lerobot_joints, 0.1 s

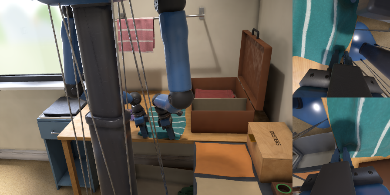R joints -37 -19 92 -14 -80 -61, 258 -145 777, 6 -26 -97, 98 21 0, 14. L joints -47 -17 91 6 -65 -33, 242 7 776, 4 -19 -98, -98 -20 0, 19. Torso joints 811. Base. Camera -895 -507 1516, 85 37 -38, 37 -93 -8
{"right_j1.pos": -37.5, "right_j2.pos": -19.1, "right_j3.pos": 92.2, "right_j4.pos": -13.9, "right_j5.pos": -79.9, "right_j6.pos": -61.2, "right_grip.pos": 15, "left_j1.pos": -47.4, "left_j2.pos": -16.6, "left_j3.pos": 90.9, "left_j4.pos": 6.2, "left_j5.pos": -65.0, "left_j6.pos": -33.0, "left_grip.pos": 21, "t1.pos": 810.7, "forward.pos": 0.0, "left.pos": 0.0, "turn_left.pos": 0.0}

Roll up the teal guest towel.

{"right_j1.pos": -37.1, "right_j2.pos": -18.9, "right_j3.pos": 92.1, "right_j4.pos": -13.9, "right_j5.pos": -79.8, "right_j6.pos": -61.6, "right_grip.pos": 12, "left_j1.pos": -47.1, "left_j2.pos": -16.7, "left_j3.pos": 91.1, "left_j4.pos": 6.2, "left_j5.pos": -65.2, "left_j6.pos": -33.1, "left_grip.pos": 17, "t1.pos": 810.7, "forward.pos": 0.0, "left.pos": 0.0, "turn_left.pos": 0.0}
